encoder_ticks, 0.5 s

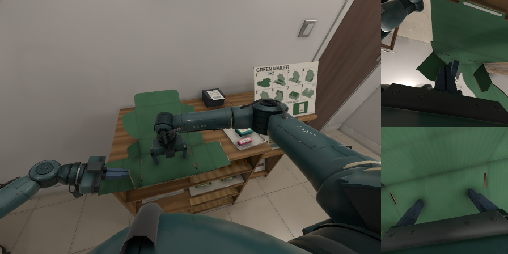R joints 76 18 -94 92 -108 81 -105, 456 -26 16, 9 0 -100, 0 -100 0, 110. L joints 33 58 -53 101 126 -54 98, 406 138 52, 0 -91 -42, 100 1 0, 2. Torso joints 364. Base. Head -15 42. Camera 109 -21 499, 72 -19 -67, -26 -97 0
2917,2256,980,3090,820,2969,856,110,2424,2709,1442,3195,3484,1435,3159,2,364,0,0,2048,1878,2526

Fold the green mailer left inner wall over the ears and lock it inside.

2908,2257,975,3085,818,2960,849,110,2259,2820,1535,3217,3667,1403,2965,51,363,0,0,2048,1878,2526
